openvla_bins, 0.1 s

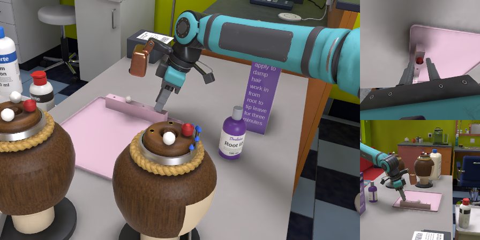R -55 -47 959, -42 75 50, -5 54 -84, 31. Camera 549, 8 -84 -54

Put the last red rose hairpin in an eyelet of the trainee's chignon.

128 128 128 128 128 128 73
